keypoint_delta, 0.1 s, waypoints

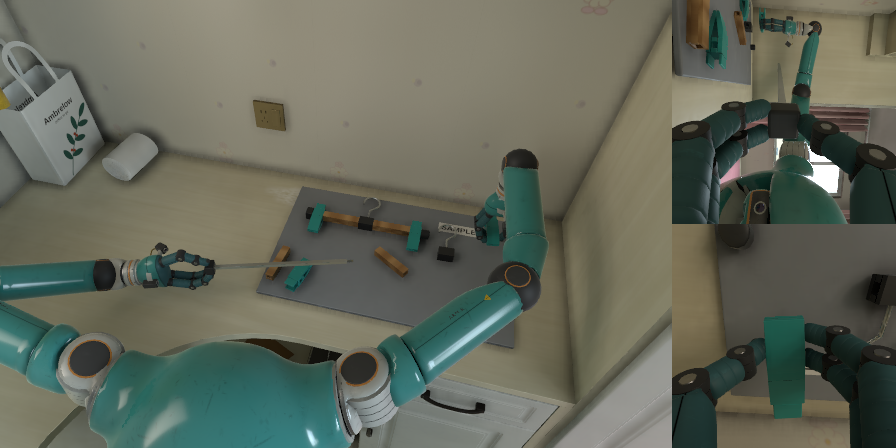R 393 912 777, 0 100 0, -99 0 12, 23, tips 0 -20 145, 12 21 146, -12 20 146. L -301 855 638, 100 -6 4, -6 -100 0, 20, tips 0 19 145, 12 -18 146, -12 -18 146. Base. Camera 987, 0 74 67, 100 1 0

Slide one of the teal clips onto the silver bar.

R455486477486499503514499501t500523489i500481493m500480493 L500500500501513500499485500t500476488i500519493m500520492 B500499500
